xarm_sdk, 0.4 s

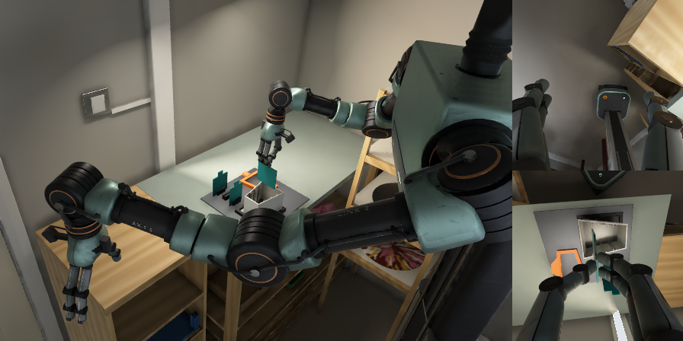R 421 -394 206, 3 6 -100, 51 86 7, 0, tips 0 -9 145, 12 7 147, -12 7 147. L 657 237 261, 0 0 -100, 0 -100 0, 126, tips 0 75 145, 12 -74 147, -12 -74 147. Base. Camera 301 674 904, 12 -81 -57, -98 -20 9
right.set_servo_cartesian([420.7, -393.8, 206.2, 176.3, 0.0, 149.2])
right.set_gripper_position(0)
right.move_thumb(0.0, -8.7, 144.8)
right.move_index(11.5, 6.5, 146.6)
right.move_middle(-11.5, 6.6, 146.6)
left.set_servo_cartesian([656.9, 237.3, 261.2, -179.9, 0.2, 0.0])
left.set_gripper_position(850)
left.move_thumb(0.0, 75.1, 145.4)
left.move_index(11.5, -74.1, 146.5)
left.move_middle(-11.5, -74.1, 146.5)
base.move(0.0, 0.0, 0.0)

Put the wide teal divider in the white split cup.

right.set_servo_cartesian([410.6, -392.6, 199.0, 176.3, -0.2, 150.3])
right.move_thumb(0.0, 0.8, 140.9)
right.move_index(11.5, -2.2, 142.7)
right.move_middle(-11.5, -2.2, 142.8)
left.set_servo_cartesian([657.0, 237.6, 261.3, -179.9, 0.2, 0.0])
base.move(0.1, 0.0, 0.0)
